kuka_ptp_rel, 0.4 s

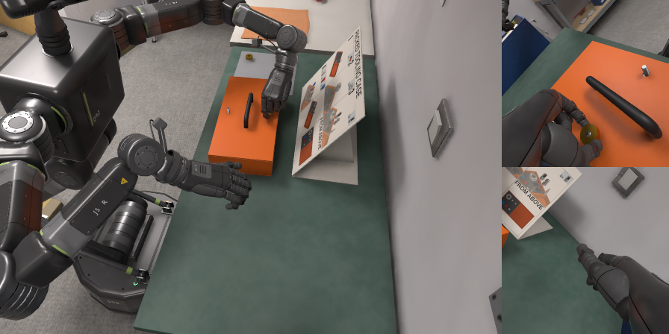R joints 86 68 -60 127 67 -73 43, 478 -235 191, 16 5 -99, 95 26 17, 0, tips 64 96 79, 23 77 104, 5 80 110, -13 75 105, -31 66 89. L joints 97 42 -91 74 126 -79 -76, 530 180 88, 0 0 -100, 25 97 0, 9, tips 22 -31 123, 16 -67 125, 6 -45 62, -10 -42 56, -22 -41 51. Torso joints 212. Base. Camera 620 -692 862, -11 63 -77, 99 17 0

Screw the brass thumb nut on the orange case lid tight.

L: PTP_REL {A1 -0.68, A2 -3.74, A3 1.30, A4 -5.46, A5 0.34, A6 -7.53, A7 -9.47}
L: GRIP(0.0)
L: SET_thumb({thumb_x -2.3, thumb_y 0.5, thumb_z -0.3})
